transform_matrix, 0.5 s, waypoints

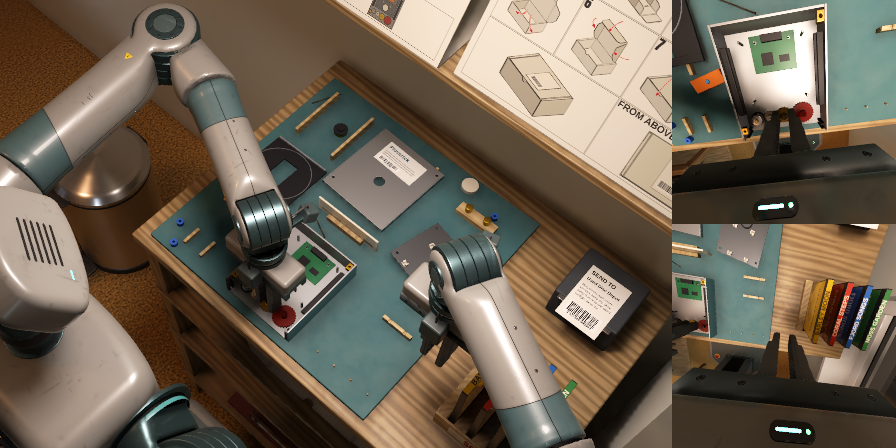R 440 -331 186, 0 0 -100, 0 -100 0, 16. L 385 -42 31, 0 0 -100, 0 -100 0, 16. Base. Camera -27 -510 1331, 40 32 -86, 67 -74 3
right matrix: 1.000 0.004 -0.001 0.440 0.004 -1.000 0.004 -0.331 -0.001 -0.004 -1.000 0.186; gripper: 0.016
left matrix: 1.000 0.001 -0.002 0.385 0.001 -1.000 0.003 -0.042 -0.002 -0.003 -1.000 0.031; gripper: 0.016
base: 0.000 0.000 0.000

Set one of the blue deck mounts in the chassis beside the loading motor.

right matrix: 1.000 0.004 -0.001 0.440 0.004 -1.000 0.004 -0.331 -0.001 -0.004 -1.000 0.185
left matrix: 0.998 0.062 0.005 0.386 0.062 -0.998 0.005 -0.013 0.005 -0.004 -1.000 0.075
